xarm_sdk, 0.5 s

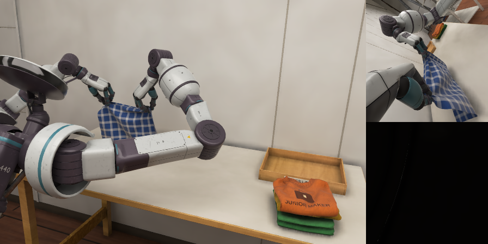R 684 -170 1083, 51 0 -86, -57 75 -34, 0, tips 21 51 150, 30 69 153, 6 66 152. L 684 80 1084, 50 -1 -87, -18 98 -11, 0, tips 21 -47 154, 29 -65 156, 5 -61 155. Base. Camera -630 -928 1487, 87 39 -30, 41 -91 3
right.set_servo_cartesian([684.2, -169.8, 1082.8, -158.8, 22.3, -134.8])
right.set_gripper_position(0)
right.move_thumb(21.0, 51.3, 150.5)
right.move_index(29.8, 68.9, 153.0)
right.move_middle(5.8, 66.3, 152.0)
left.set_servo_cartesian([683.5, 80.4, 1083.7, -172.6, 29.2, -165.8])
left.set_gripper_position(0)
left.move_thumb(20.7, -46.6, 154.0)
left.move_index(29.4, -65.2, 155.6)
left.move_middle(5.4, -61.5, 154.6)
base.move(0.0, 0.0, 0.0)

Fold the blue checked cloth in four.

right.set_servo_cartesian([643.0, -170.1, 1036.6, -162.6, 18.3, -135.8])
right.move_thumb(23.9, 63.9, 145.6)
right.move_index(29.8, 59.5, 149.7)
right.move_middle(6.0, 64.6, 151.3)
left.set_servo_cartesian([642.1, 81.4, 1037.7, -174.1, 24.0, -166.7])
left.move_thumb(23.5, -71.6, 144.6)
left.move_index(28.7, -47.1, 147.9)
left.move_middle(6.7, -54.7, 150.3)
base.move(0.1, 0.0, 0.0)
